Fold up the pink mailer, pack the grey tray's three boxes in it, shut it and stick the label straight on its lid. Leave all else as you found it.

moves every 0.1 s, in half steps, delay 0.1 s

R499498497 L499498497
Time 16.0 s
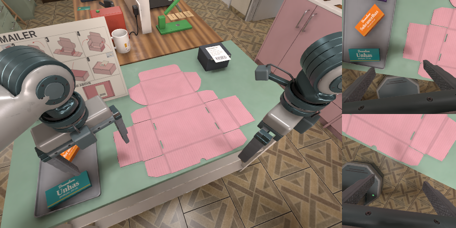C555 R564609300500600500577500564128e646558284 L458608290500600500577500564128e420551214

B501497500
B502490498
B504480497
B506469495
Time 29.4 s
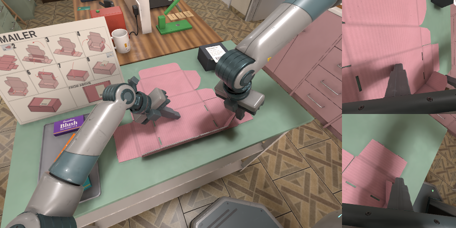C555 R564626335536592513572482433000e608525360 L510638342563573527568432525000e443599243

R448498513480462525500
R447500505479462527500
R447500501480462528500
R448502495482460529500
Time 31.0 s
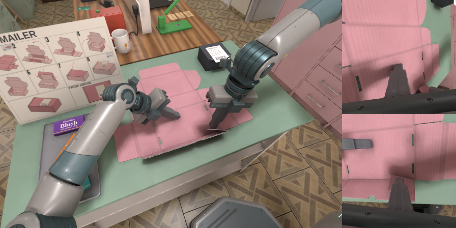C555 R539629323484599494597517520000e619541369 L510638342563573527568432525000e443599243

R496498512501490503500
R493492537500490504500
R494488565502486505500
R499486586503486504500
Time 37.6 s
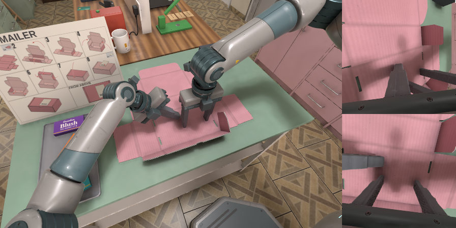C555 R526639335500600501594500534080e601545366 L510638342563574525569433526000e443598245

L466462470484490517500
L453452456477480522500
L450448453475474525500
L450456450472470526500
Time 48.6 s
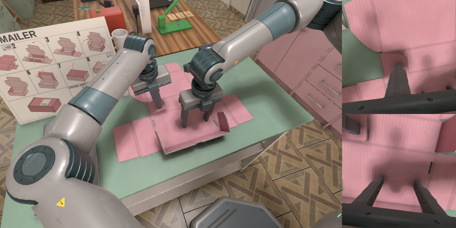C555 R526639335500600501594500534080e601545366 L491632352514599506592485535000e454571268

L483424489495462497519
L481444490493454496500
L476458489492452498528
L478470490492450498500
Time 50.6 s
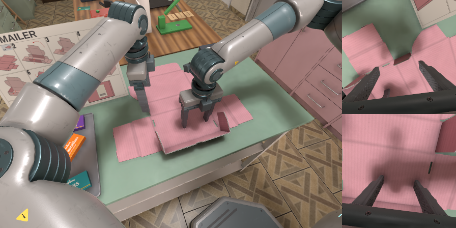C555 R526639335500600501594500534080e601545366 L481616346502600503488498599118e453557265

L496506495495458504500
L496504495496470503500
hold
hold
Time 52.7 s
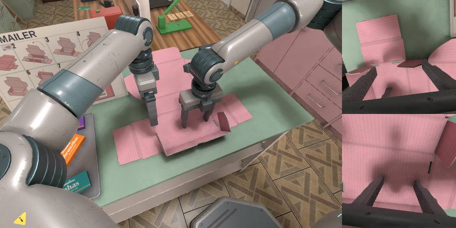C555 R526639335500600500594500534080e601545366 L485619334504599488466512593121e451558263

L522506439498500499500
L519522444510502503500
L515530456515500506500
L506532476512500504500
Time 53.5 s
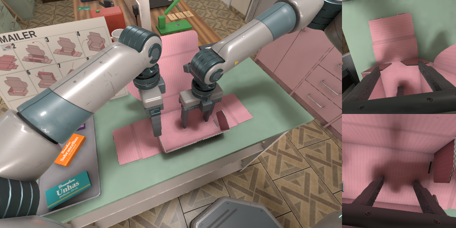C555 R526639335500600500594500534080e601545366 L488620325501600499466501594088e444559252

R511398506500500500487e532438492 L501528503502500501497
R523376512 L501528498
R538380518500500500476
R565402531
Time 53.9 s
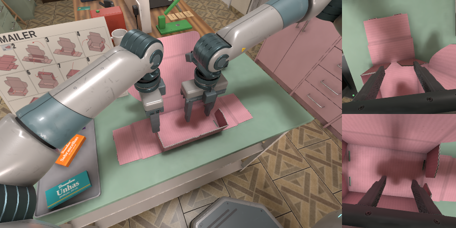C555 R528624336500600501594500534052e607535364 L487621326499600504466496594077e444559252

R591430542500500500477
R614462550e626488518
R624490556498500499488e634504520
R628520553e633522519
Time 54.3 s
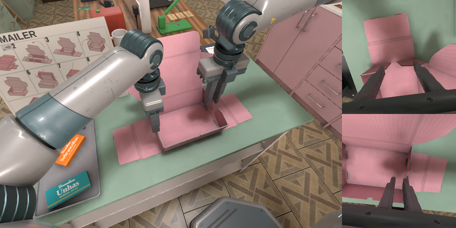C555 R542613343499600501594501534006e626532367 L487621326499600504466496594077e444559252

R625544550499500497495e626538518
R621562545e619548515
R616572542e615554510
R611576539e614554505
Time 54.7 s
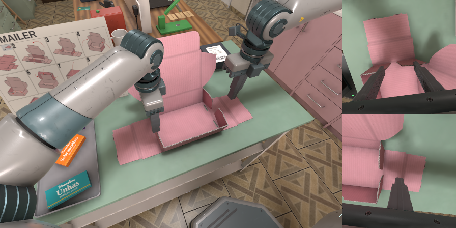C555 R563619351499600500594501534000e647538369 L487621326499600504466496594077e444559252

R604574538
R589562532
R573550526
R544530515
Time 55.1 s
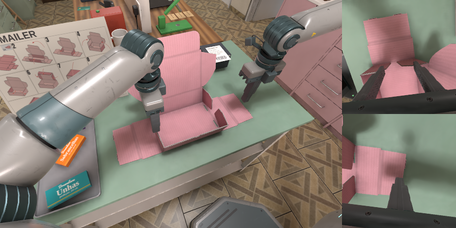C555 R579631357499600500594500534000e663547369 L487621326498600504466496594077e444559252

R521516507
hold
R500500500500500500500
hold
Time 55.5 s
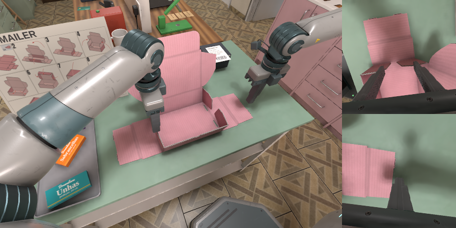C555 R583634358500600500594500534000e665548369 L487621326499600504466496594077e444559252

hold
hold
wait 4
R495510504500498500500 L506530494490500497500
R492522507501494498500 L510534490490498497496
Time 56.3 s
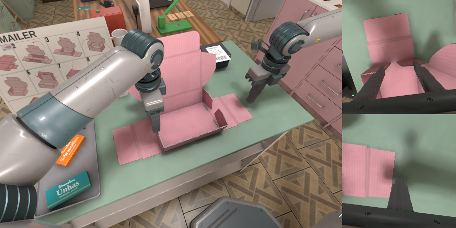C555 R583634358499600500594500534000e666549369 L487621326499600504466496594077e444559252

R491534509 L516538488488496496500
R489536503 L516540488489496494495e505514512
R486528497 L513540489e505514512
R481516492 Le502516508
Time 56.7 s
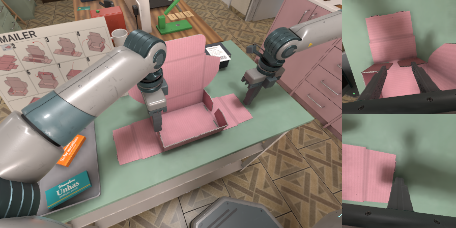C555 R582639359500600500593500537000e663551370 L490621325500600501464499593066e445559253

R480506491
R475504491 L502536492
hold
R483500493499500502500
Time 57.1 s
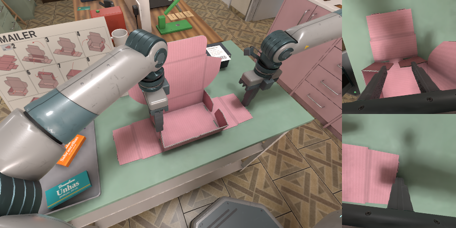C555 R580639359502600501593498537000e660550371 L490622326500600500464500593066e445559254

R483490493
R481476492e497484496
R477458492
R475446491
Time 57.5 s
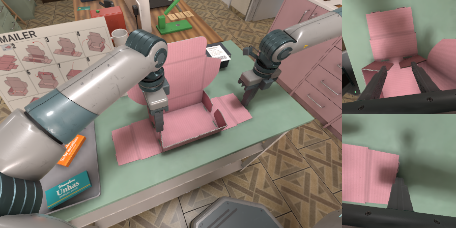C555 R579637358501600501593498537000e658548370 L490622325501600500464500593066e445559253

R468442487
R460444485
R451454481
R443468479500500504510
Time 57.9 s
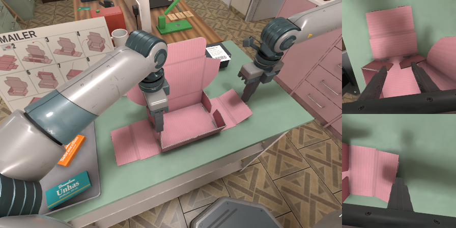C555 R575628357502600500593498536000e655544370 L491622325501600500464500593066e445559253

R445484479500500504509
R450494482499500502521
R453482482e459482500
R450466480499500502538e456472497
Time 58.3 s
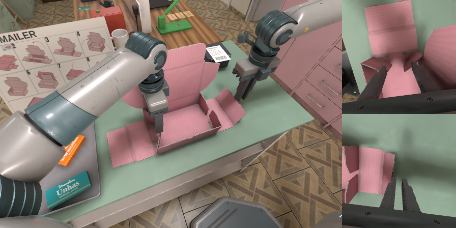C555 R567625354501600500593499537030e648541370 L490623325500600500463500593066e445560253

R443452476e449462493 L498526495494500499500
R433454473501500503508
R422472467 L498530495496500500500
R416488466 L498536495498502499484
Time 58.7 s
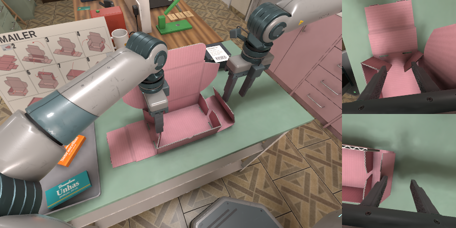C555 R556618349500600500593500537061e638536369 L490623325500600500462500593062e445559253

R414502465 L498540495
R416514466 L503542490496502498482
R425520471e413506492 L503542490
R436524475e427508492 L507542488493500496496
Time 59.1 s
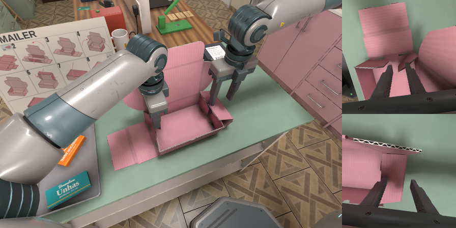C555 R544619344500600500593500537061e624536368 L489623326498600504463496593034e444560252

R457536483500500500500e447514497
R477546492e465522502
R496556500
R511566506502500496488
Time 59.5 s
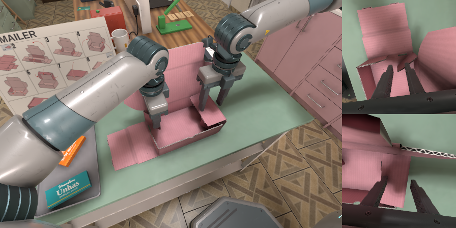C555 R538622342498600500593502537061e618537368 L489623326497600506463494593031e444560252

R523574512501500494500
R531584514500500491469
R541588517
R501504507500500500500 L499504506500500500500
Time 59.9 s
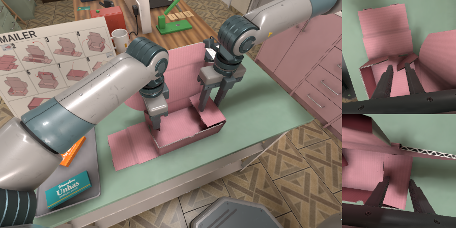C555 R537622341492600498592508537051e621539369 L489623325498600506463494593031e444560252

hold
hold
R504504502503500490503
hold
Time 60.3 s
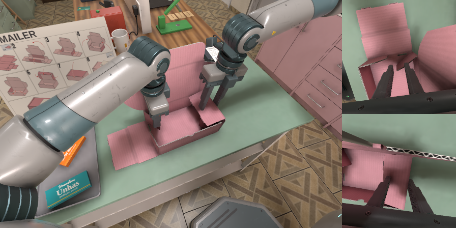C555 R537622343489599497592512537052e624540370 L489623327497600507463492593030e444560252

L500504496496500498500
R503504499504502493500
L501504498
hold
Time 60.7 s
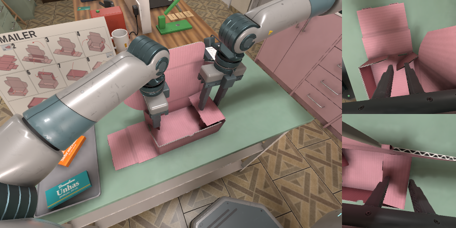C555 R537622343492600498593508537052e621539369 L489623326497600506463493593030e444560252

R501506498
R501506498501500498460
R501508498501500498460
R503510499501500498460
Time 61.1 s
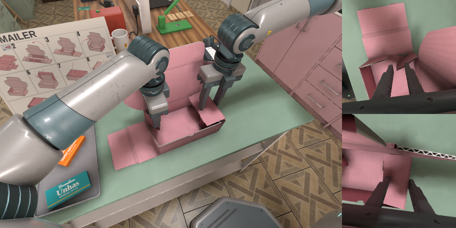C555 R536622342492600498592508537046e621539369 L489623326497600506463493593030e444559252

R506512501502500496463 L501494498
L502480496
L495472488496500498500
L488470475493496496540
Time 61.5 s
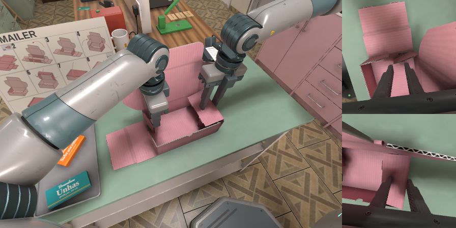C555 R536622342489599498592511538039e623539369 L489621326497600505463494593030e444558252

L482478465491494495540
L480486462491494495532
L485494469493496496500
L492498482
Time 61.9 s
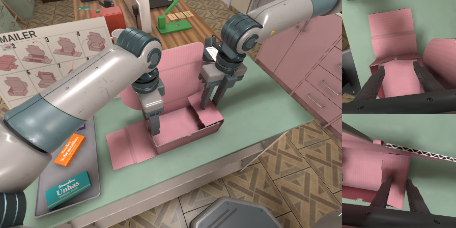C555 R536622342490599498592510538038e623539369 L486618321500600501460499592077e442557248

hold
hold
hold
hold
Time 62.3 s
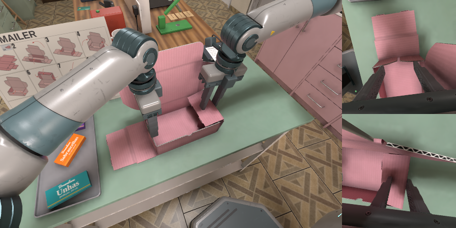C555 R537622342490599498592510538038e623539369 L486618320500600500460500592077e442557247

hold
L497500496
hold
hold
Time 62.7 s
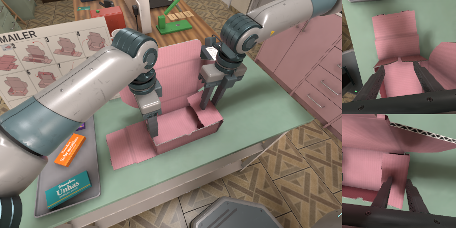C555 R536622342490599498592510538034e623539369 L486618320500600500460500591077e442558247

hold
hold
hold
hold
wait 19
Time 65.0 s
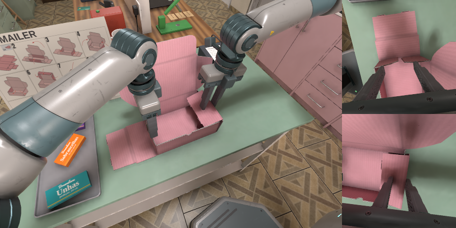C555 R536622342490599498592510538033e622539369 L485618319500600500460500592077e442558247

hold
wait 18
R500500500500500500500
hold
hold
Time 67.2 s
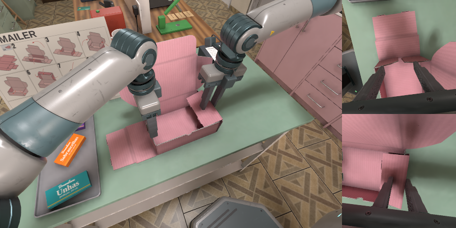C555 R535622342487599497592513538031e624540370 L485618320500600500460500592077e442558247

R505500498
hold
hold
hold
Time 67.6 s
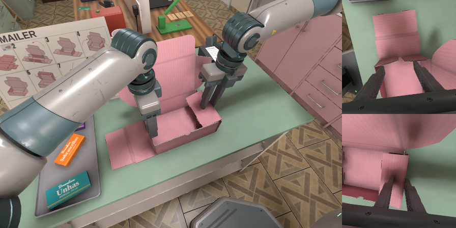C555 R535621342487599497592513537029e624540370 L485618320500600500460500592077e442557247

hold
R501498498500500500500
hold
hold
hold
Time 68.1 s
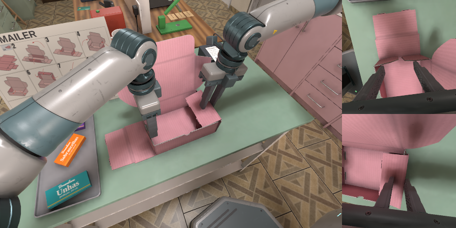C555 R535621342485599496591516537027e625540370 L485618320500600500460500592077e442557247

hold
R504504500503500495508 L491510504509500505500
L482520508519500508500
L482520508
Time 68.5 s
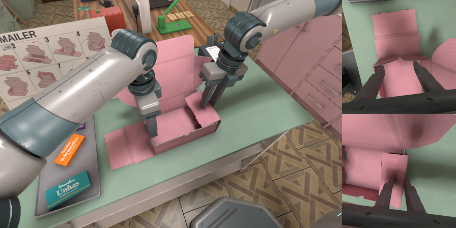C555 R535621342485599496591515537035e625540370 L484620320499600503460497591077e441558246

L488512505512500504500
hold
hold
hold
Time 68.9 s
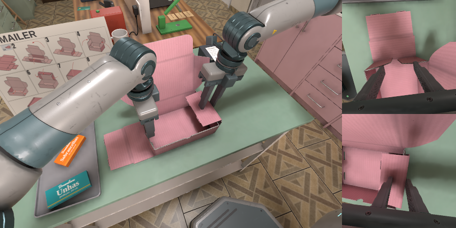C555 R535621342486599497592514537035e624540370 L483620321497600508460491591076e440559244

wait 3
L501496494498502499500
L499490490495502497509
L495488484490504497500
L494496481487504495521
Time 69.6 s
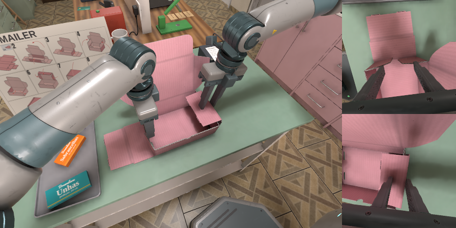C555 R535621342486599497592514537035e624540370 L483620320498600506460494592085e440559244

L494502485
L499512490492502498504
L500520496
L501522498
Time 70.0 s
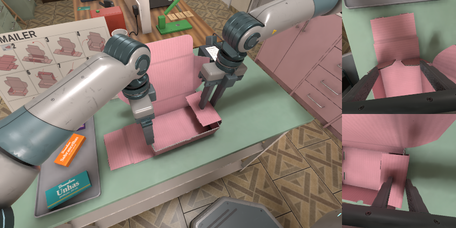C555 R535621342486599497592514537035e624540370 L482621318500600501462499592110e440559244

L503522499500500500500
L504526500500500500493
R511510501501500489500 L504532500
R517516502503498481527 L504536500500500500473
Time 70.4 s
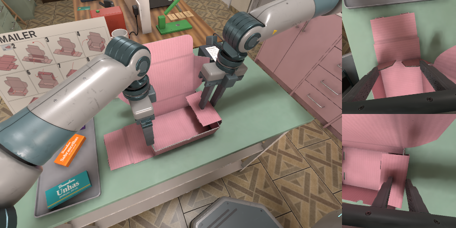C555 R535621342486599497592514537035e624540370 L482621318499600500462500592102e440560245

R520514502505498478500 L505540498
R516508500505498478500 L505536498
R512500499504498484500
hold
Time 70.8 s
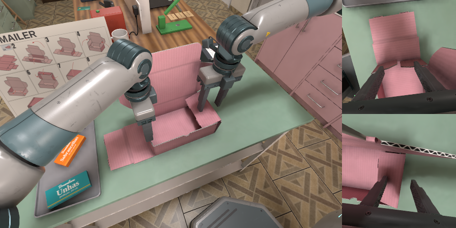C555 R538623342498600499592503538062e618538368 L482623319499600501462498592080e440561245

hold
R502500501501500498500
hold
R502500501
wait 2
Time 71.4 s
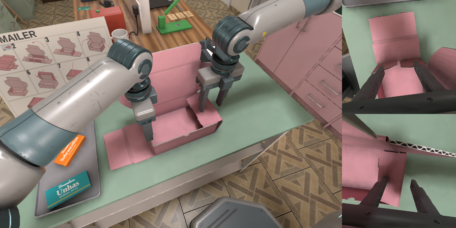C555 R538623342500600500592500539062e617538368 L482623319499600501462498592079e440561245

R489502499
R477504497498500499496
R465506493
R462510491500498500493
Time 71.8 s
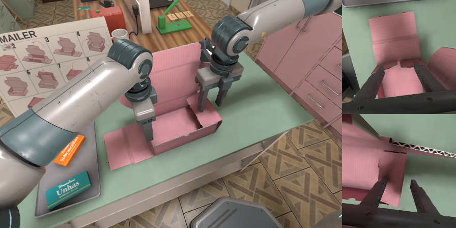C555 R536623342500600500592500539058e614539368 L482623319499600501462498592079e440561245

R466516491
R477524492
R490534497500500500500
R504542502500500500493e494518503
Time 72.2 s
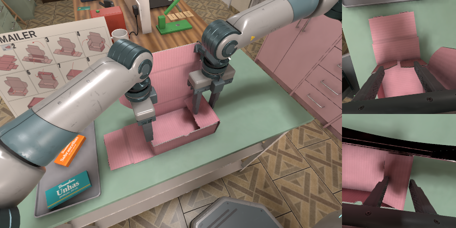C555 R531625340500600500592500540055e609541367 L482623319499600501462498592079e440561245

R513544505
R519540508500500500482
R520530509
R519524508500500500490
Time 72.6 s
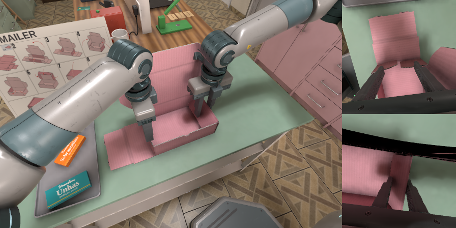C555 R533631341500600500592500539030e611543368 L482623319499600501462498593080e440561245

R515522506498500499478
R512522504
R504522502
hold
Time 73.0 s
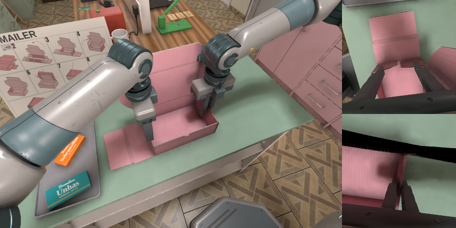C555 R535633342500600500592500539010e613544369 L482623319499600501462498593080e440561245

hold
hold
R500518500501500498500 L504514497
L506492497498502499500
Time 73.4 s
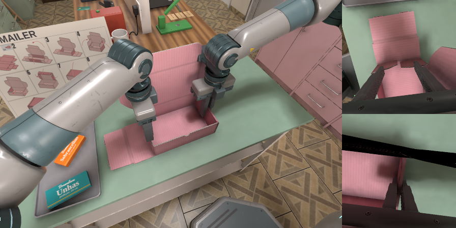C555 R535634342500600500592500539009e612544369 L482623319499600501462499593080e440561245

L511472497498514499500
L517454498499530497488
L525448500504540497500e505470503
L530458500508546498484e500480496
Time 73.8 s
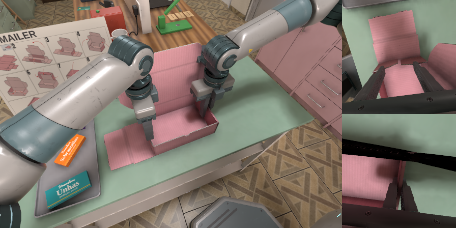C555 R535634342501600500592500539009e613544369 L484619319500600501471499596068e441558246

L537470499517544498500
L544480499523542494487
L549488497532536492500
L550492495535534489490
